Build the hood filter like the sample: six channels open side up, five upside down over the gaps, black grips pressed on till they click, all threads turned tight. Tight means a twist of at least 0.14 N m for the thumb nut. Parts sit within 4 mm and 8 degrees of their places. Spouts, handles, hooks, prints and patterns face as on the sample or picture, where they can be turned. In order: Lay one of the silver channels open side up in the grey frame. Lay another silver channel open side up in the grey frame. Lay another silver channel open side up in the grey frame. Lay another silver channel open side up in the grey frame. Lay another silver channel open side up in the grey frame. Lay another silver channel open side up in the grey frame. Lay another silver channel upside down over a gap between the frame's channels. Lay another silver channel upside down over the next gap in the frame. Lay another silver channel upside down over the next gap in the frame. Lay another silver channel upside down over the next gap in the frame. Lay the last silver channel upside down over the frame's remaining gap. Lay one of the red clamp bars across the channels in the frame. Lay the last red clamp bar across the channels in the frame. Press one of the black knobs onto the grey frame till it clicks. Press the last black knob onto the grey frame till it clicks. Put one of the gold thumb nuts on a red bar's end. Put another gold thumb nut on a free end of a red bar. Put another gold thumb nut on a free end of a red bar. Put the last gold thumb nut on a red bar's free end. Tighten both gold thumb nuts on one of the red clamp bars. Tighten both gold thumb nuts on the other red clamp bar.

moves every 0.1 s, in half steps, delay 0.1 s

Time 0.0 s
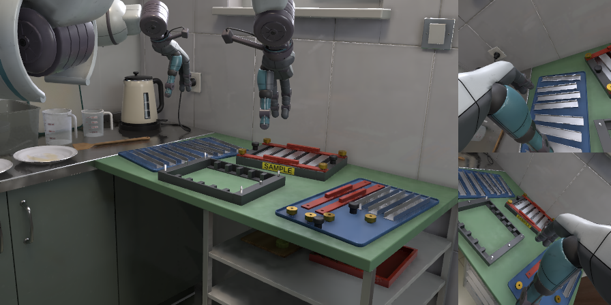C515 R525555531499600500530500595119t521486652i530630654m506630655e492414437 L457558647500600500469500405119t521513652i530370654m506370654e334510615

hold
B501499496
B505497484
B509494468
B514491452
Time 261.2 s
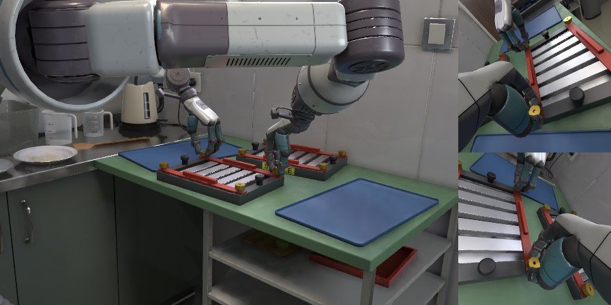C515 R536604587500600499468500595017t521540652i530580655m506575653e557505460 L480604631499600500415499552017t522461652i530422654m506425654e353513642

R499500498500542500500 L500500500500542500500t502479493e534516501
R499500498500542500500e497470503 L502500499500542500500i499515495m500506497
R499500498500544500500 L501500502501542502500t502481494
R500500500500544500500 L501500502501542502500t501486496i500511497m500504498
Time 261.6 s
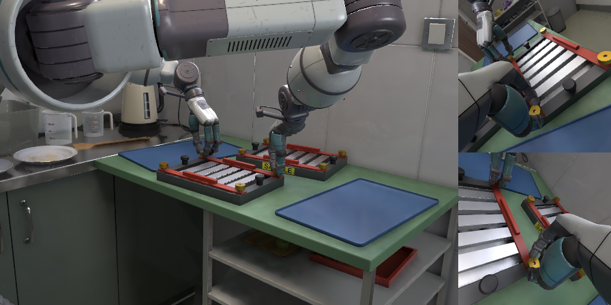C515 R535604587499600500496500600017t521539652i530580655m506575653e556495462 L480604631500600500434500575017t522461652i530422654m506425654e359517642

R500500500500544500500t504518494 L501500502501542502500
R500500500499548498500e503532495 L500500500501548502500t500488497i500510497m500503499e549506499
R500500500499562498500 L500500500501562502500t500487497
R498500501499576498500e500536523 L502500499501576502500t501488497e585502493
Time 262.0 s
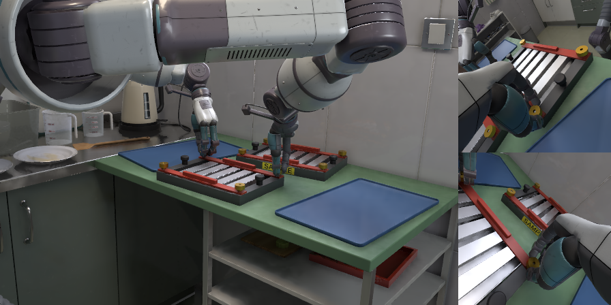C515 R535604587499600499528501596017t522540652i530580655m506574653e557500460 L480604631500600500461500592017t521461653i530422655m505424654e367519642

R500500500500590500500t503519494i499483495m500497499e495532547 L502500501501588502500t501485496i499511497m501505498
R500500500500602500500 L502500501502600501500t502484495i499512496
R499500502499610498500e484526592 L502500501502608501500e604494479
R498502501498612499500e478524606 L500500500503612503500
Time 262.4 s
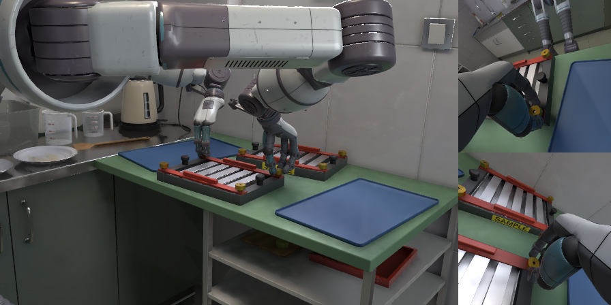C515 R535604587498600501580501560017t522540652i530580655m505574653e556507467 L480604632501600500524500597017t521461653i530422654m506424654e384520640

R496500501498612499500 L500500500503612503500e587480478
R498500501496612499500 L500500500503612503500
R498500501496590499500t503518495i499485495m501499500 L500498500503590503500
R498502501496548499500e482516549 L500500500503548503500t502482495m500505498e525486491
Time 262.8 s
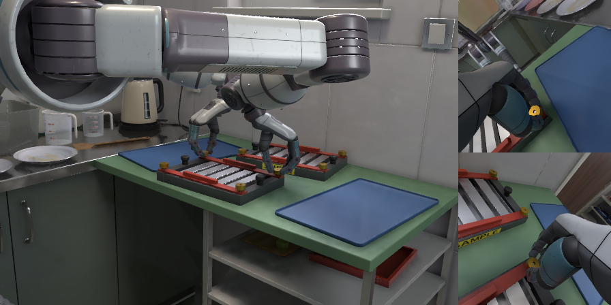C515 R535604587499600501599501487017t522539653i530579655m505574653e551513487 L480604632500600499585500553017t521461653i530422654m506425654e400517636

R498500499t502517495i499486495 L498498501502514501500
R498500499498502499500m500499499 Lt501485495i500510497
Rt502516495 Lt501487496i500509497m501504498
Rt503516495i499487496 Lt501485496i500510497
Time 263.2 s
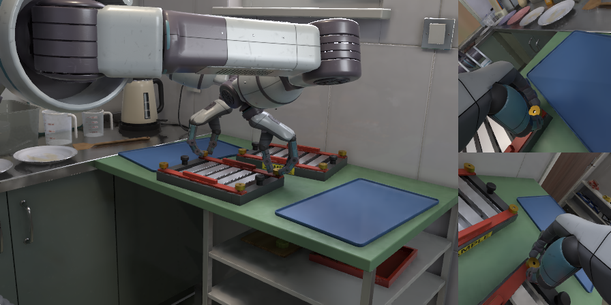C515 R535604587500600500597500475018t521539653i530579654m506574653e549515493 L480604632499600500591501542017t521461653i530422654m506425654e404516635

Rt502513497i500490497m500499500 Lt501488497i500508498m500503499
Rt501504499i500497499m500499500 Lt500496499i500503499m500501499
Rt500499500i500501500m500501500 Lt500501500i499500500m499500500
Li500499500m500499500
Rt500499500i500501500m500502500 Lt500501500i500499500
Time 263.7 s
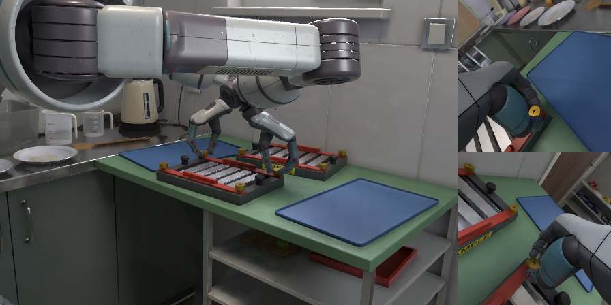C515 R535604587500600500597500475021t521537653i530581655m506575653e549515493 L480604632499600500591501543020t521463653i530421655m505424654e404516635

Li500499500m500499500
R500500500500492500500t500497500i500503500m500504500 L500500500500492500500t501503500i500497500m500497500
R502500499500456500500t500493500i500506500m500508501 L500500500500458500500t501507500i500494500m500491500
R504500499500418500500m500508501e526470430 L500500500500418500500i500494500e461518511
R503498497501394502500t500496500i500502500m500506501 L498500499500394500500t500504500i500497500
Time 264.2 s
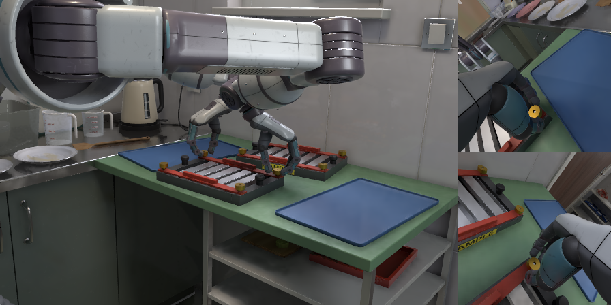C515 R535604587500600499600500493030t521533653i530585655m506581654e550514491 L480604632499600501581500558030t521468653i530417655m505418654e402517635

R501496498501388502500e529466394 L498500499499388498500i500499500e421514522
R501498498502386501500m500502500e524470394 L498500499499386498500
R500498500502388501500 L498498501499388498500
R501498498502396501500e512474418 L498500501497396497500e391504518
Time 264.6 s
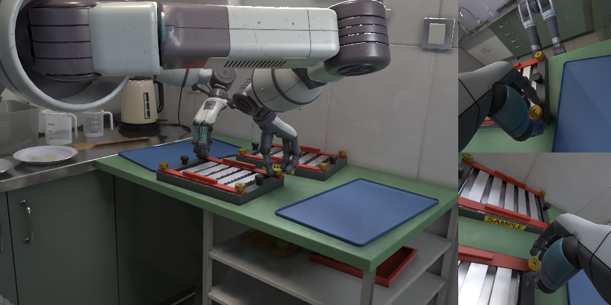C515 R535604587500600499576501564035t521530653i530586655m506585654e555507472 L480604632498600502518499598035t521470653i530415655m505414654e389519639

R501500498503406503500 L498502501497406497500
R502496501503420503500e501462466 L498498501497420497500e413492510
R502498501503440503500 L498500499497438497500
R501496502502454501500e495452505 L500498500499452496500
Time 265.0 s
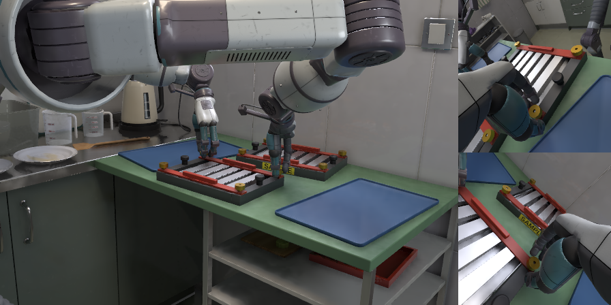C515 R535604587500600499525501597036t521530653i530586655m506586654e557502461 L480604631498600500458499591035t521470653i530415655m505414654e370519642

R502500499501460502500 L500500500499460498500
R502498501501460502500e491446525 L499498498499462498500
R502500501501462502500e495476518 L498502499499462498500
R503498503500462500500e503516495 L499500498499460498500
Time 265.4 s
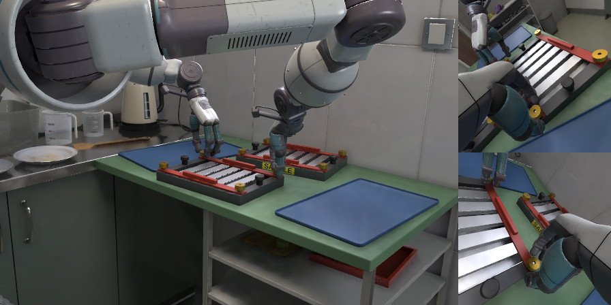C515 R536604587500600500497500600036t521530653i530586655m506586654e556492463 L480604631498600500434499575035t521470653i530415655m505414654e361518642

R502500499500460500500 L500500500499460498500
R502500499500458500500 L502498499499460498500
R500502500501458502500 L499500498500458500500e473476499
R501502502501458502500 L498500501502458499500
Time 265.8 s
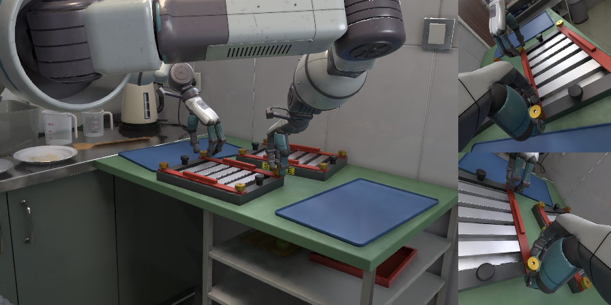C515 R536604587500600500469500595036t521530653i530586655m506586654e556499462 L480604631499600499416499554035t521470653i530415655m505414654e355515642

R501500502500456500500 L499498502502458499500
R498500501500454500500e499546513 L498502501500454500500e485466500
R498500501500452500500 L499500498500452500500
R501500502500450500500 L499500498499450498500e489478499
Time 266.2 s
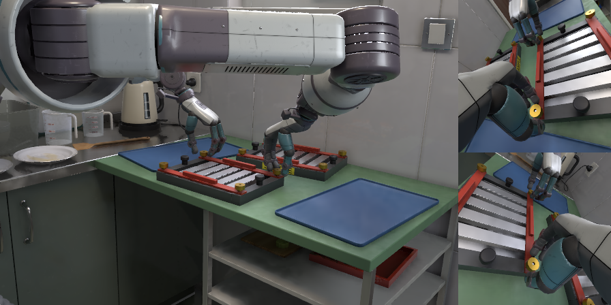C515 R536604587500600500442500581035t521530653i530586655m506586654e557510462 L480604631499600500403499525035t521470653i530415655m505414654e351509642

R502500501500448500500 L501498498499450498500
R501500502498448501500e491522548 L499502498500448500500
R499502502498446501500 L500500500502446499500
R501500504499444498500 L500500500502444499500
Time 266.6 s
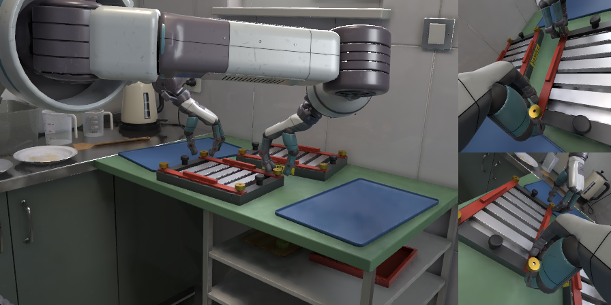C515 R536604587499600500417499556035t521530653i530586655m506586654e556517468 L480604631499600500401499490035t521470653i530415655m505414654e349506642

R500504500499442498500e487514558 L500502500500442500500
R501500502499432498500 L502500501500430500500
R501500502498420499500e474502586 L500500500502418499500
R499502502498410499500 L500502500502408499500e557530503
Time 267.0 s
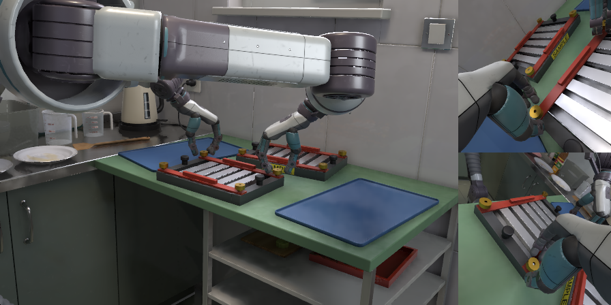C515 R536604588499600501401499514035t521530653i530586655m506586654e553520479 L480604631499600499415499448035t521470653i530415655m505414654e349511642

R499500504497400497500 L502500499502398501500
R499502502497392497500e457490606 L502500499501390502500e603526498
R501500502497388497500 L504502499501388502500
R500498500499386496500e462476579 L502502499501388504500e618530490
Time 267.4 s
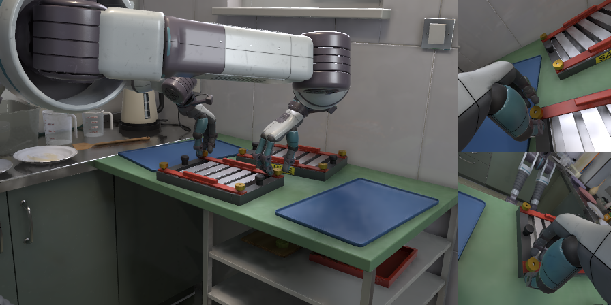C515 R536604588498600501421499439035t521530653i530586655m506586654e544519503 L480604631502600499478500402035t521470653i530415655m505414654e368519642

R498500501499386496500 L499502498501388504500
R500498500498408494500e478470541 L499500496502406506500e593532482
R500498500496448495500 L499502496502446506500
hold
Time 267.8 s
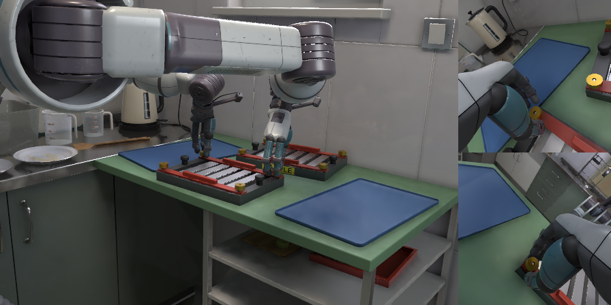C515 R535604588498600500469500405035t521530653i530586655m506586654e540517510 L480604631501600500537500407035t521470653i530415655m505414654e382524640

R500502500499498498500
L499500498
Rt500501500i500498500m500499500 Lt500499500i500501500m500501500
Rt500504500i500495500m500496500 Lt500495500i500505500m500504500
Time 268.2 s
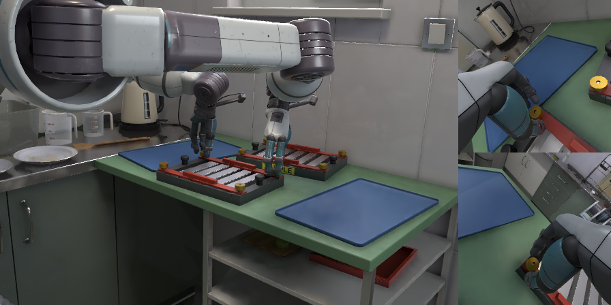C515 R535604588499600500472500404035t521530653i530586655m506586654e539515511 L480604631500600501539501408035t521470653i530415655m505414654e385525639

Rt500508500i500495500m500492500 L502498499t500492500m500508500
Rt500509500i500495500m500494500 Lt500491500i500505500m500509500
Rt500503500i500495500m500496500 Lt500497500i500505500m500504500
R501500498t500498500i500499500m500501500 Li500505500m500503500
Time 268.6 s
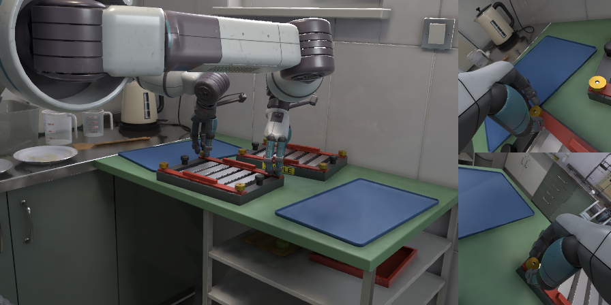C515 R535604588499600500471500404023t521537653i530581655m506579654e539515511 L480603631499600501539501408021t521463653i530420655m505422654e386525639

Rt501510497i500492497m500497499 Lt501491497i500507498m501502499
Rt503524492i499484494m500493497 Lt502479493i499513495m501505497
R500500500500506500500t505536486i499478491m501489495 L500502500500506500500t503473491i499516494m501507497
R500500500500538500500t505532488i499480493m500492497 L498500501500540500500t502476492m500506498
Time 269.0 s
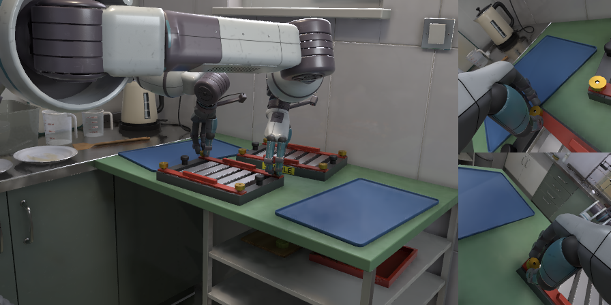C515 R536604588499600500471500404018t520539652i530579654m506575653e540515511 L481604631499600501539501408017t522461652i530422654m506424653e386525639

R500498500500578500500t504525492i500482495m500495499e513518473 L498500501500578500500t502480494i500514496e430466517
R500498500500604500500i500482494 L496500501500604500500t502477492i500516495m500506498
R502498499500612500500t505526490i500480493m501495498e534518435 L496500501498612499500t503475491i499517494m500507497e387464513
R502500499502614501500t505526491i499480493 L496502499498614499500t503473490i499519493m501508497
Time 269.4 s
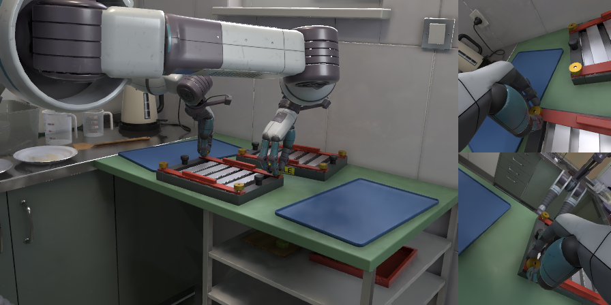C515 R535604588500600499426500432017t520540652i531579655m505575653e542518507 L480604631499600501487501401016t522460652i531422654m506424653e375520641

R504500499502612501500t505524492i499481494e543506403 L498500499498612499500t503475491i499518494e388472502
R504500499502604501500t505522492i498483494m500496498 L498500499499606498500t502476492i500517494m501507498
R504498499502596501500t505521493m500496499e537494400 L498500501499598496500t502477493e428472495
R502500499502586501500t505520494i498484495m500497499 L498502501497586497500t502478493i499516495
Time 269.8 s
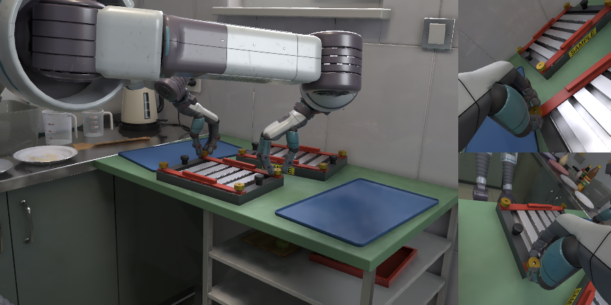C515 R536604588501600499400501500017t521540652i531579655m506575653e550520490 L480604631498600501423499437016t521460652i531422654m506424654e355514642

R501498498502572501500t504519494 L498502501498572499500t502480494i499514496m500507498
R502498499502562501500e518488431 L500502500498562499500t502481494m500506497e495462497
R502500499504558501500 L501502502498556499500t502483495i499513496m500506498
R500498500504556501500i500484495e512478445 L501502502498554499500t502484495i499512496m500505498e515458502
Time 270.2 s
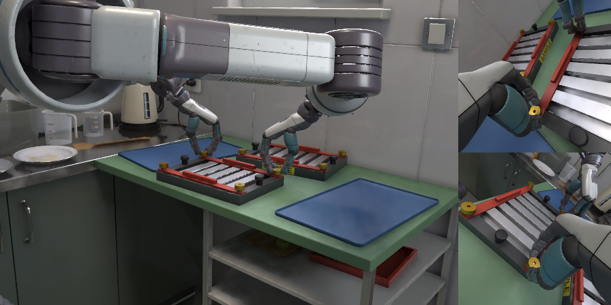C515 R536604588500600499412501547017t521539652i530580655m506575653e554519474 L480604631499600501402499481017t521461653i531422655m506424654e349508642

R499500498502552501500 L499502502498552501500t502485496i499511497
R499498498502548499500 L501502504500550500500t502486496i499510497m500504499
R499500498502548499500 L501502502498548501500e502534501
R498500501502548499500 L501502502498548501500m501503499
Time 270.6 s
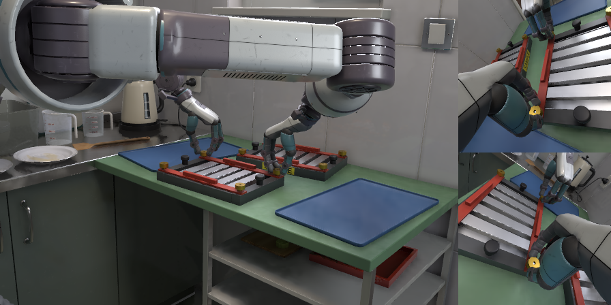C515 R536604587500600500437500578017t521540652i531579655m506575653e557513463 L480604631499600501402499521017t522461653i530422655m505425654e351505642

R500498500500546500500e502452485 L498502501498546501500t500487497
R500500500500544500500 L500502500500544500500
R499500498500542500500 L500502500500544500500
R499500498500542500500 L500502500498542501500t501488496i500510497
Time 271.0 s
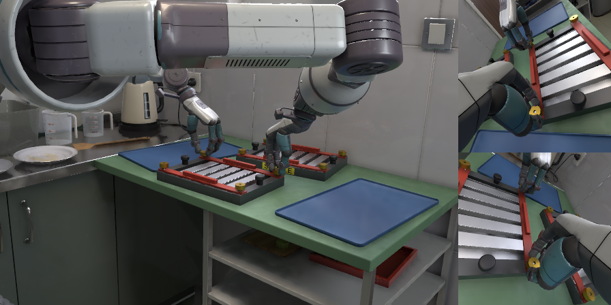C515 R536604587499600500461500592017t521540652i531579655m506575653e557506461 L480604631500600500411499546017t522461653i530422655m506424654e352511642

R499500498499542498500 L500502500498542501500i500509497
R499500498499542498500e494454510 L500502500501542502500t501489497
R498500499500542500500e500496494 L500502500501544502500t501488496
R499500498500542500500e505534482 L502500499501542502500i499510497
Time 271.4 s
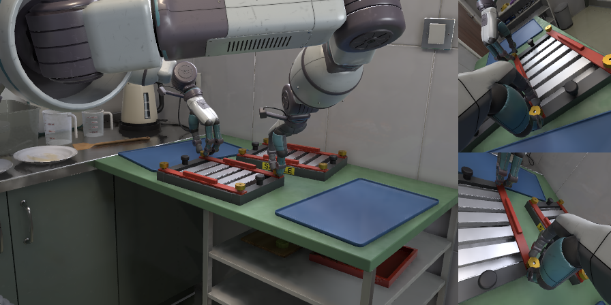C515 R536604587500600499489501599017t521540652i531579655m506575653e556495462 L480604631500600500429500570017t522461653i530422655m506424654e357516642

R500500500500544500500e508556475 L502500499500542500500t501484496i499512497m500505498
R500500500500544500500e507568473 L502500501500542500500t501481495i499513496e543506498
R500502500500550500500e504578478 L501502502501550502500t502479493i500515495m500506497
R500500500499564498500 L502502501501564502500t501481494i500514496
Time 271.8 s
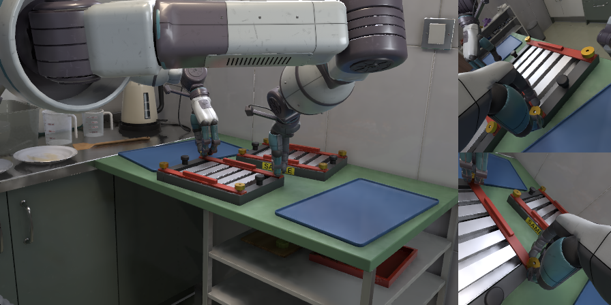C515 R535604587499600499519501598017t521540652i531579655m506575653e557504458 L480604631500600500453500588017t522461653i530422655m506424654e364519642

R500502500499578498500 L502502499501578502500t501484495i500512496m500505498e587506492
R501500502499592498500 L502502499501592502500
R499500502499604498500 L502502501501604502500t501485495i499511496e605494481
R498502501499610498500 L502502499501610504500t501486496m501504498
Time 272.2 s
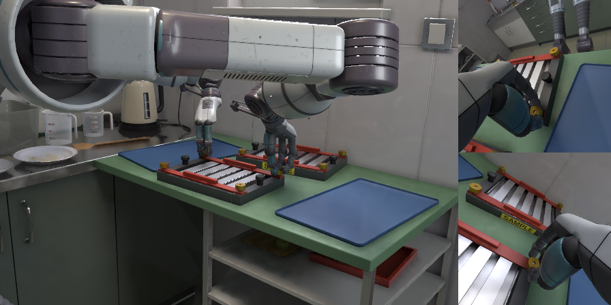C515 R536604587499600500569501572017t521540652i531579655m506575653e557515461 L480604632501600500508500600017t521461653i530422655m505424654e380520641

R498500501498610499500e477532604 L502500501503610503500t501485496e597484477
R498500501498582499500 L500502500503580503500t501484495i500512496m501505498
L500500500503540503500t502482495i500513496
R498500499498510499500 L498500501t502481494m500506498
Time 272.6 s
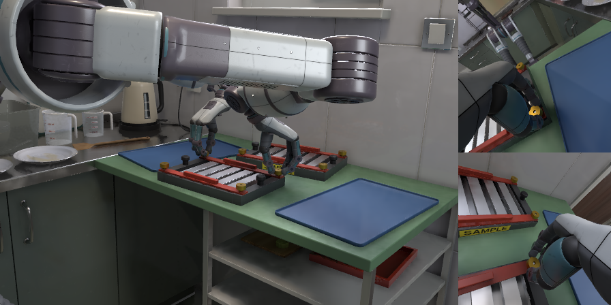C515 R535604587499600501599501517017t521540652i531579655m506574653e553522477 L480604632500600499566501576017t521461653i530422654m506424654e397519637

R498500499
hold
hold
R502500499498546501500e487512543 L500500500500544500500e523490492
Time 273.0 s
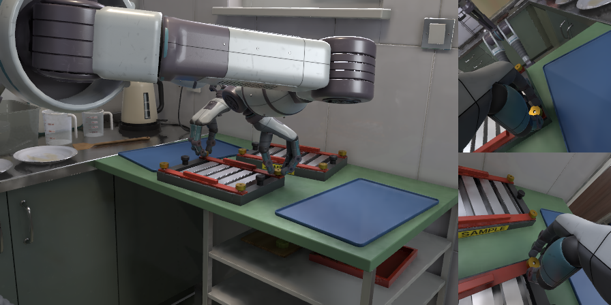C515 R535604587500600501599500515017t521540652i531579655m506575653e553522479 L480604632499600500567500574017t521461653i530422654m505424654e399518636

R502500501498584501500 L501500498500582500500
R502500501498570501500 L503502497501570502500t503482495
R502500499498530499500t505519494i498484495 L502502499502530501500
L500500500
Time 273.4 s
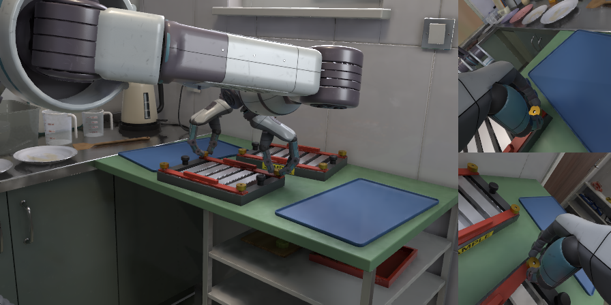C515 R536604587499600500597501476017t521539652i531579655m506574653e549526488 L481604632499600500590501543017t521461653i531423654m505424654e403517635

Lt502483495i499511496m501505498
R500500500500500500500
Lt502484495i499510497
Rt501510498i500492498m500499500 Lt501492498i500505499m500502499
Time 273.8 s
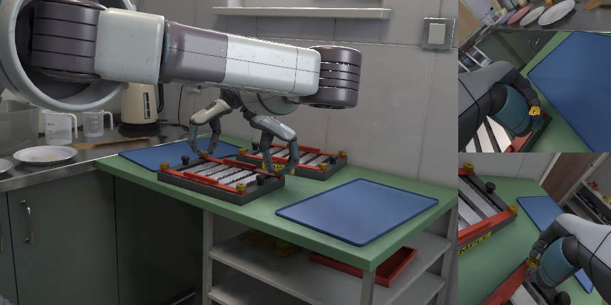C515 R536604587500600500597500475017t523539653i530580655m506573652e549527489 L481604631499600501591500542017t521461653i530423654m506425654e404517635

Rt500499500i501500500m500500501 Lt500500501i501500500m499500500
Ri500501500m500501500 Lt500501500
Li500499500m500499500
Rt500500499i499501500m500502500 Lt500500499
Rt500499500i500501500m500502500 Lt500501500i499499500m501498500
R502500499500476500500t500495500i500505500m500506500e509484481 Lt500505500i500495500m500494500
R504500499500436500500t499493501i500506500m500509501 L503500497t501508500i500493500m500490500
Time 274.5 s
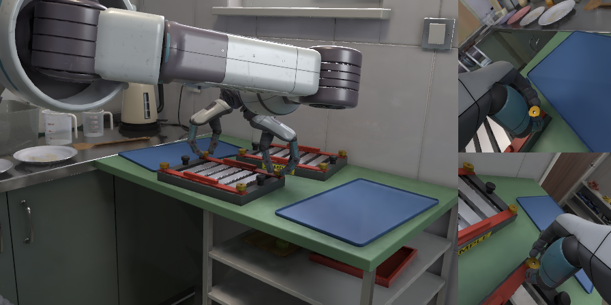C515 R536604587500600500597500475022t523537653i530582655m506575653e549527489 L481604632499600501590500543021t521464653i531421654m505423654e404517635

R505498496500402500500i500504499m500510501e532460412 L503498495500478500500t501506500i500494500e496498501
R503500495501390502500t499497500i500500499m500506501e531460396 L503498495500436500500t500503500m501496500
R503498495502386501500i500499500 L498498501500402500500
R499500498502386501500e522470392 L497502503499388498500e429520522
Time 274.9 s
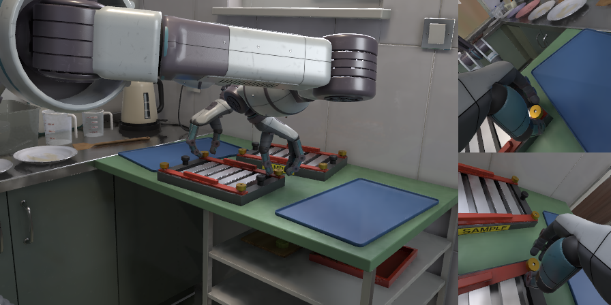C515 R536604587500600499595500531036t522530653i530586654m506585654e554520476 L481603631499600501581500558036t522470653i530414654m505413654e402517635

R500498500502392501500 L495504504498394499500t500499500
R502496499503404503500e510470431 L499500502498404499500e416508519
R503498497501414504500m500500501 L498498501498414499500
R504498499503426503500e501462475 L498498499499426498500e425500515
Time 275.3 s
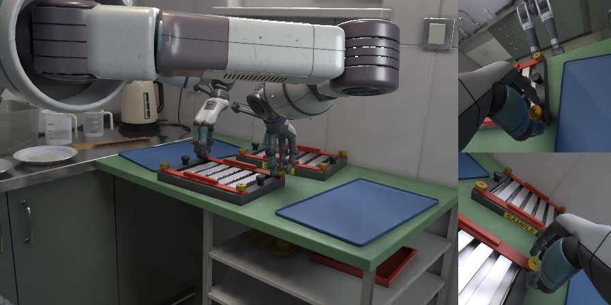C515 R536604587501600499550501587035t522530653i530586655m506586654e557514459 L481604631498600501523499597035t521470653i530414654m506414654e388520639

R501500502503440503500e500454494 L498500499499438496500
R502498501502448501500 L498500501499446496500
R502500501501450502500 L498502501498450499500
R502500501501450502500 L498502501498452499500e445496505
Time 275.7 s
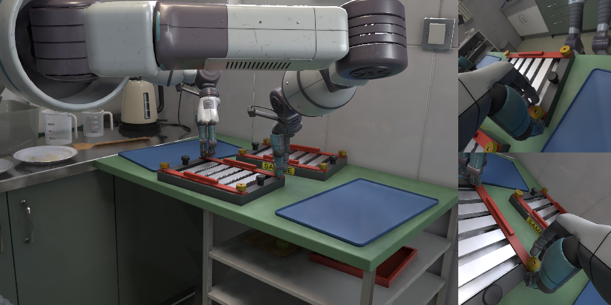C515 R536604586500600500507500600035t522530653i530586655m506586655e557506456 L481604631499600501477499597035t521470653i530414654m506414654e375519641

R503498503501452502500e499496513 L500500500499452498500
R501500502500452500500e499512513 L498500501501450498500
R501498502500452500500 L498500499499450498500
R500500500501450502500 L500498500499450498500
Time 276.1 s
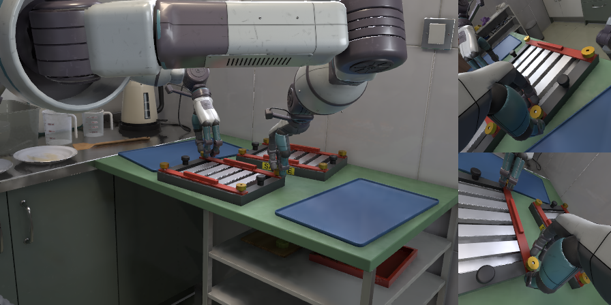C515 R537604587500600500473500596035t522530653i530586655m506586655e557505458 L481604631498600500446499584035t521470653i530414654m506414654e365518642

R499502498499446502500e498552515 L500502500499446498500
R500502500500440500500 L500500500501440498500
R501500502500434500500 L498500499499434498500e456462500
R501500502500434500500e491534550 L496500499500436500500
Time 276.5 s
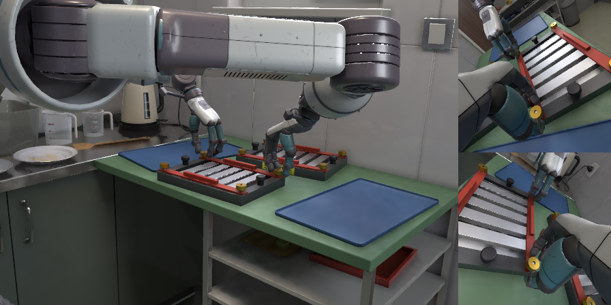C515 R537604587500600500440500580035t522530653i530586655m506586655e557515461 L481604631499600500419499558035t521470653i530414654m506414654e356515642

R499500502498440501500 L498500499500442500500
R501498504499446498500 L500498500501448498500e485466498
R500504500498450499500 L499502498501450498500e483486499
R501500502498450499500 L499500498502450499500
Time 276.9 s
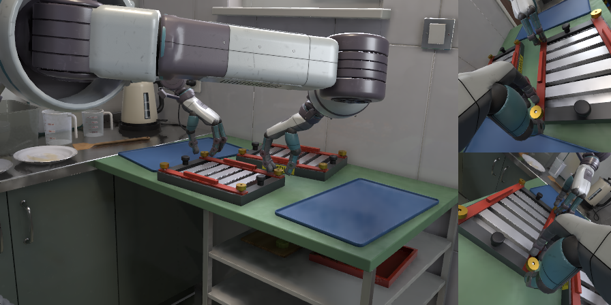C515 R537604587499600501412499548035t522530653i530586655m506586655e555521470 L480604631498600500402499520035t521470653i530414654m506414654e352506642

R501500502498448499500e486504560 L499500498500448500500
R501500502499446498500 L499500498500444500500
R501500502499444498500 L500502500500444500500
R501500502498442499500e478496564 L502500499502442499500
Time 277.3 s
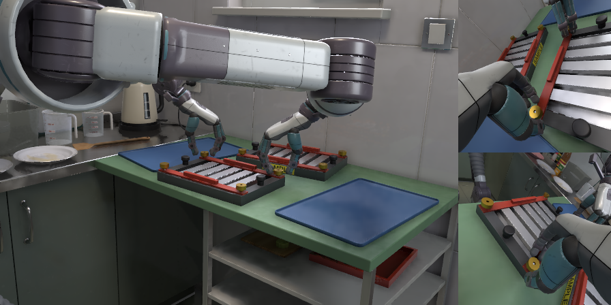C515 R537604587499600501401499514035t522530653i530586655m506586655e552523481 L480604630499600499401499484035t521470653i530414654m506414654e349507642

R501500502497430497500 L502500499502430499500
R501500502497418497500e467488584 L502500499502418499500e536528502
R499502502499408496500 L500500500502406499500
R501500502499398496500e462482581 L502500499502398501500e586524503
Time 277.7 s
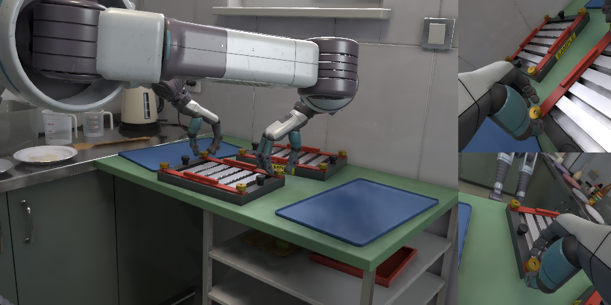C515 R536604587498600501406499467035t522530653i530586655m506586655e548523495 L481604630500600499420499440035t521470653i530414654m506414654e352513642

R498500501499390496500 L501502498501390502500
R500498500499388496500e469468561 L504500499501388502500e617526494
R500500500496410495500 L501504496501388504500
R501498502496452495500 L501500498501388504500e615534482
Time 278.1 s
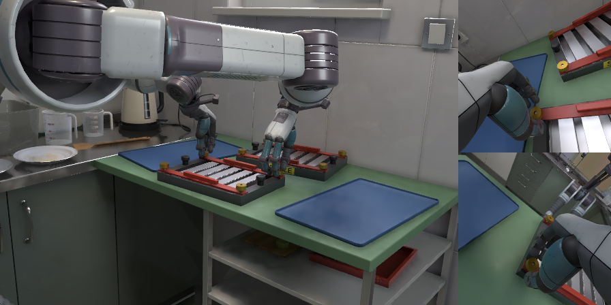C515 R536604587497600501452500412035t522530653i530586655m506586655e541519508 L481604631501600499480499402035t521470653i530414654m506414654e369519642

R502500499 L499504496502410506500
L501500498502452506500
hold
hold
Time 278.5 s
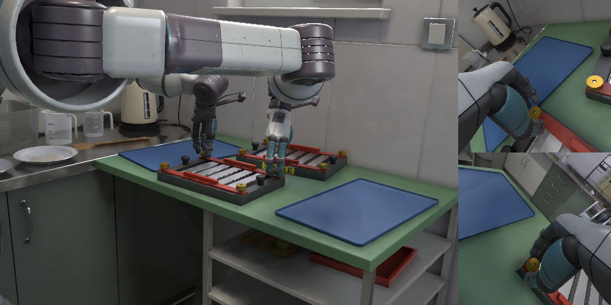C515 R536604587499600500471499404035t522530653i530586655m506586655e540517510 L481604631501600501539500408035t521470653i530414654m506414654e386525639

R498500501
hold
hold
R502502499 L502502499
